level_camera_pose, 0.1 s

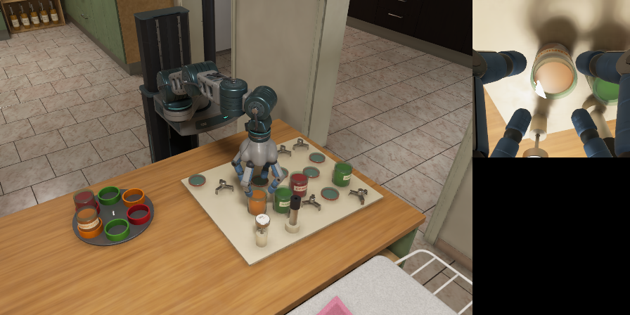R 64 727 888, 0 100 1, 87 1 -50, 72, tips 0 -46 157, 45 0 157, 0 46 158, -45 0 158. Base. Camera 847, 0 58 81, 100 0 0
R516682472500600501587501450072t500500500i500500500m500500500r500500500 B500500500

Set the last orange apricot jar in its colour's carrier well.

R517683472500600500587500450072r499500500
